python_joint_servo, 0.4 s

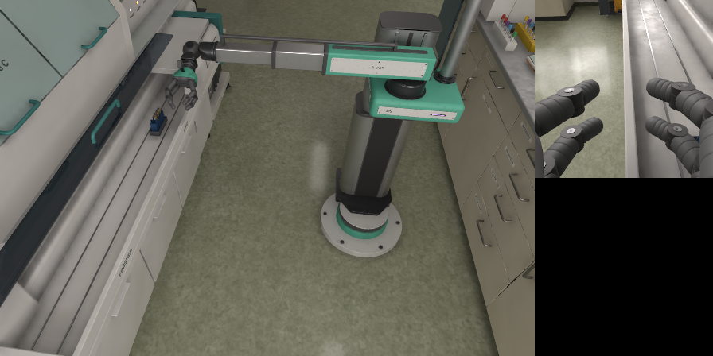R joints 89 176 203 67 -89 1, 295 -860 146, 92 0 -38, 0 -100 0, 37, tips 18 -27 146, 18 26 147, -18 27 146, -18 -27 147. Torso joints 778. Camera 1388 -371 990, -67 -9 -74, -14 99 0
arm.servo_j([1.551, 0.176, 0.203, 1.177, -1.549, 0.009])
arm.gripper.move(0.037)
arm.move_thumb(0.018, -0.027, 0.146)
arm.move_index(0.018, 0.026, 0.147)
arm.move_middle(-0.018, 0.027, 0.146)
arm.move_ring(-0.018, -0.027, 0.147)
torso.move(0.778)

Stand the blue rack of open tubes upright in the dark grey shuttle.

arm.servo_j([1.550, 0.173, 0.200, 1.178, -1.552, 0.009])
arm.move_index(0.018, 0.027, 0.146)
